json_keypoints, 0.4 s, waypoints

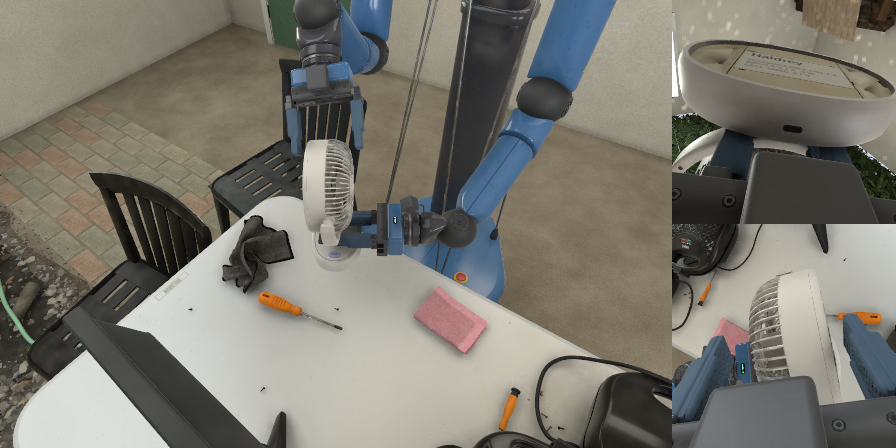R 540 -14 334, 57 48 -66, 54 -83 -14, 94. L 548 5 141, 55 -84 -3, 84 55 -1, 43. Camera 951 348 754, -50 -44 -75, -61 79 -6
{"right": {"points": [470.9, -72.3, 412.9, 509.2, 32.9, 341.6, 570.4, -61.4, 325.6]}, "left": {"points": [481.8, 105.0, 144.9, 573.8, 22.0, 141.1, 521.5, -12.4, 141.5]}}

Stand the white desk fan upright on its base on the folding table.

{"right": {"points": [478.5, -66.1, 397.5, 516.9, 39.2, 326.4, 578.1, -55.1, 310.4]}, "left": {"points": [481.6, 105.2, 145.6, 573.4, 22.0, 142.3, 521.6, -12.1, 142.5]}}
